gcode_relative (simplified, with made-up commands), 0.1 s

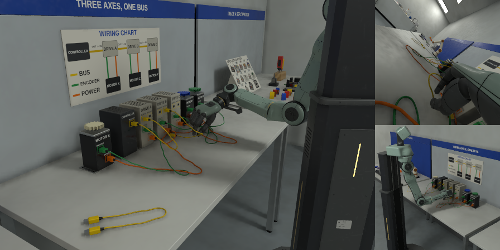R 246 505 47, -16 44 -88, -72 56 41, 5, tips 20 39 148, 21 73 149, 8 52 89, -14 48 79. Base. Camera -1031 438 521, 94 8 -32, 9 -100 0

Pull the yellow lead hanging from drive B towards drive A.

G91 G1 X0.0 Y2.4 Z-3.9 A0.0 B0.0 C0.0 S9.9
